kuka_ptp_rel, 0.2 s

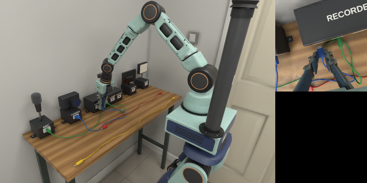R joints -3 43 14 104 -33 23 42, 576 110 64, 25 -1 -97, -1 -100 1, 20. Torso joints 389. Base. Camera -203 752 622, 56 -72 -42, -77 -63 4

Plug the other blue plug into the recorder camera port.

GRIP(0.0)
